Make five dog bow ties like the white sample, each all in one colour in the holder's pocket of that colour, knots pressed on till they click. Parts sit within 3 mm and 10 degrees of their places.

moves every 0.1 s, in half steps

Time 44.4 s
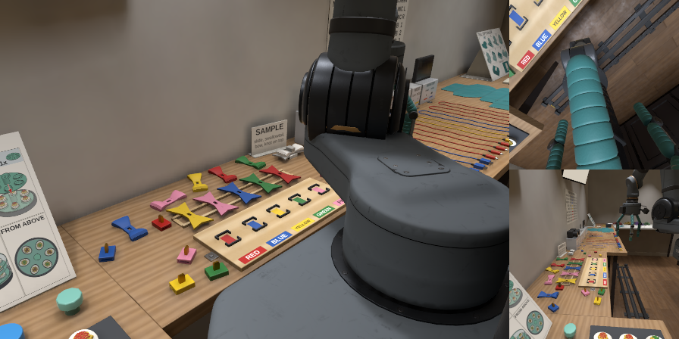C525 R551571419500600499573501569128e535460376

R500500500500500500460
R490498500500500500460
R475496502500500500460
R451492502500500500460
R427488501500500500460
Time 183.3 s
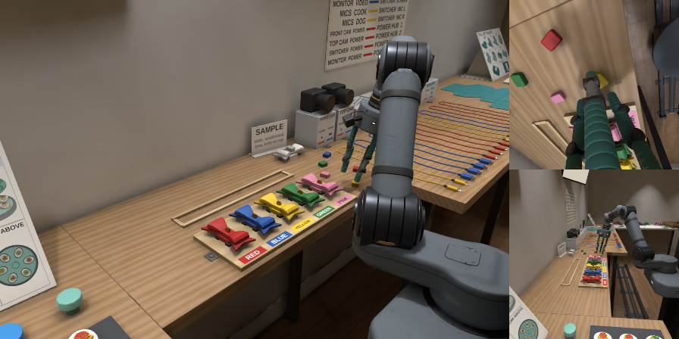C525 R572621503480598509590522463042e572536441

R497526504
R498520502
R500514500500500500484
R500508500
R498502502
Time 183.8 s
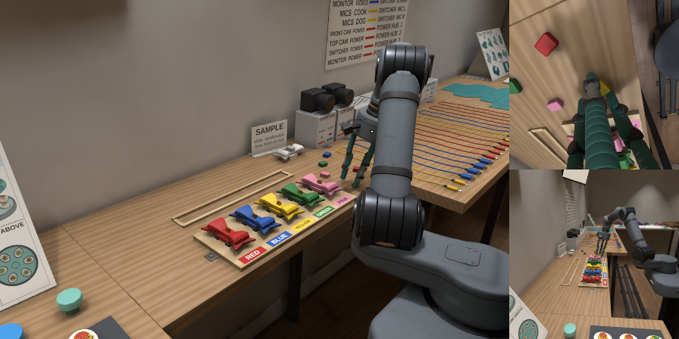C525 R572626503480598509590522463034e572537442

hold
hold
hold
R500484500
R498464498500500500505
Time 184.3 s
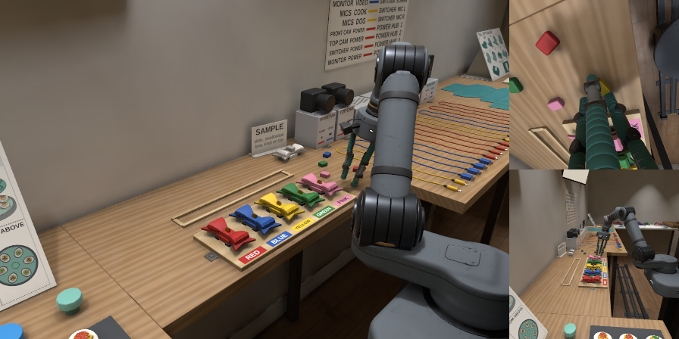C525 R572625503480597509590522463031e572537442

R486444487500502500500
R468436472500506500500
R441452453500512500500
R423476438498516500500
R417490431498520500500
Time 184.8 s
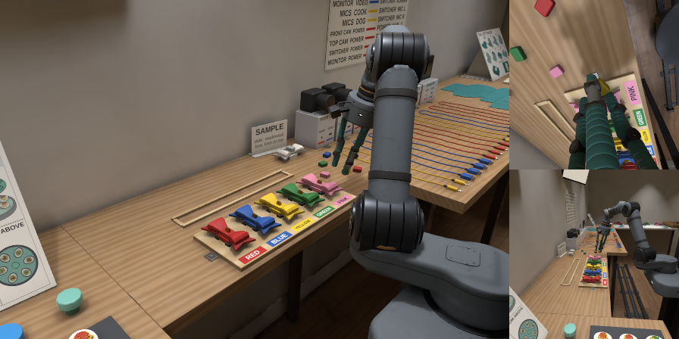C525 R560612494481597511587522456031e564530429

R415492430498520502500
R415492430500518502500
R416492433500518500500
R414494432498520500500
R416498433498520502500
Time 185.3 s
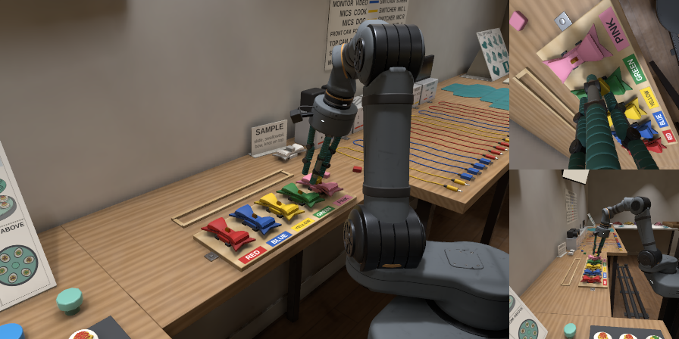C525 R538610476483597515577523440031e553525407

R422504436498518502500
R429510441500516502500
R445512456500510500500
R464510471498506500500
R484504489498504502500
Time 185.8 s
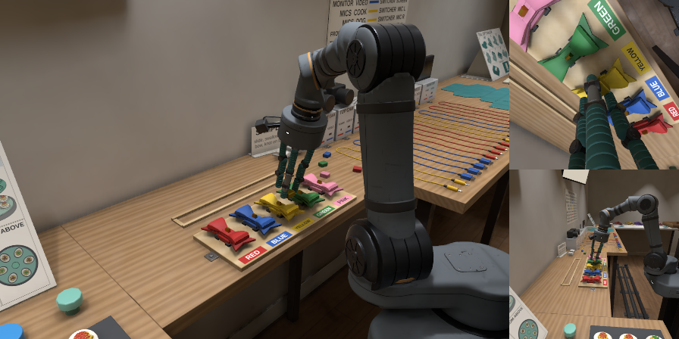C525 R521612462485597516569522431031e548524396

hold
hold
hold
hold
R492502501
R482504501
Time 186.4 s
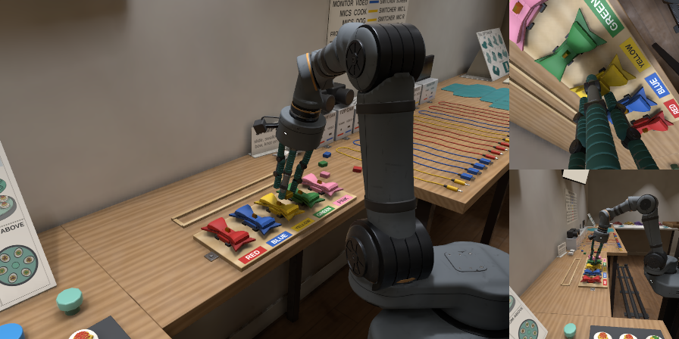C525 R520613462484597516568522430031e548524396

R476506500500498498500
R478510500
R486512500500498500500e491510505
R496514499
R500514500
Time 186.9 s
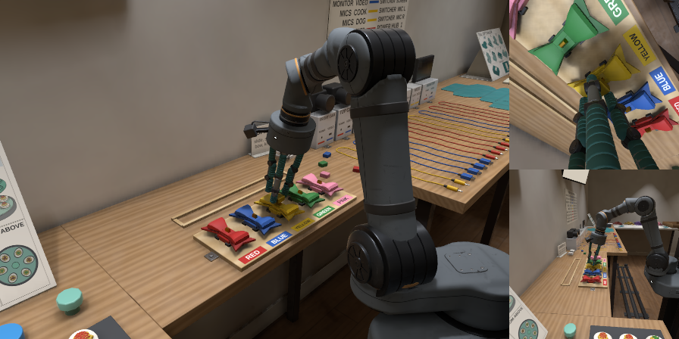C525 R516615462485598515570522432031e545526397

R502516500
R500512500
hold
hold
R500508500498500500490
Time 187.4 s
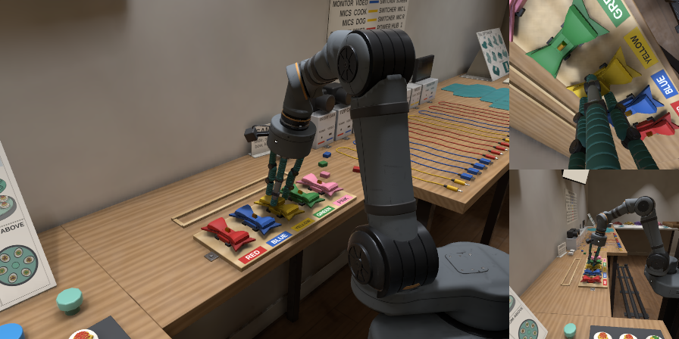C525 R516617462485598516569522431031e545526397

R498512502
R498520502
R498528502
R498534502
R498536502
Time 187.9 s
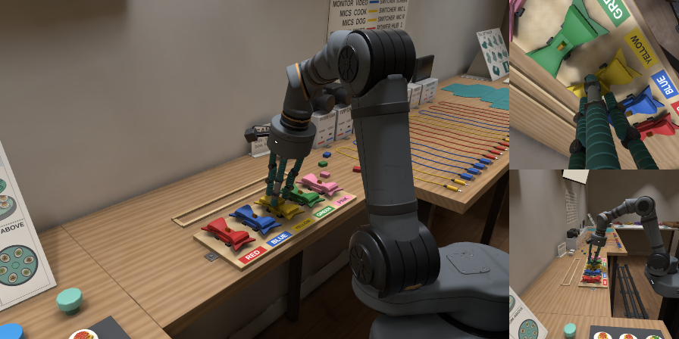C525 R516617462484597516569522431031e545526398

hold
R498532502
R498522502
R500512500498500500507
R500504500
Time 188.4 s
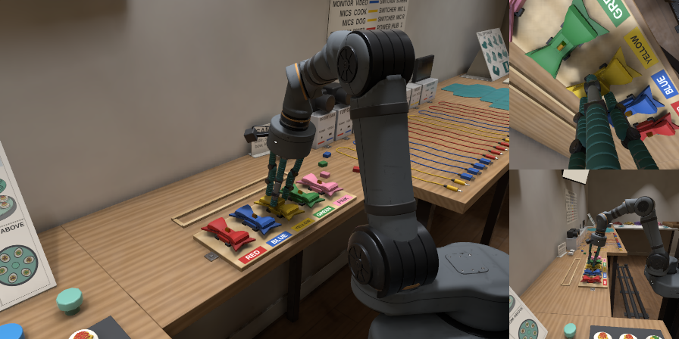C525 R516617462485598516569522431031e545526398

R500500500
R500496500
R500494500
R500494500
hold
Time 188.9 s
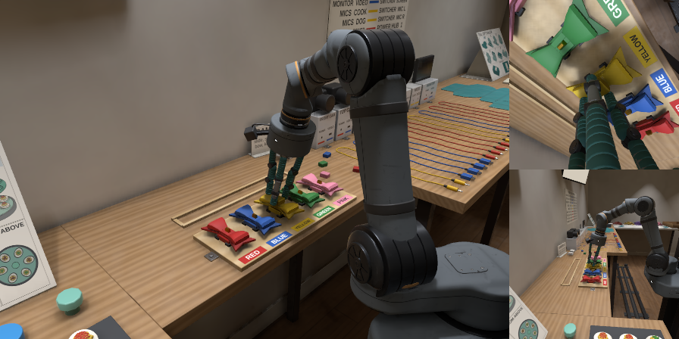C525 R516617462485598515569522431031e545526398

hold
hold
R500504500
R500508500500500500510
R500508500500500500509
hold
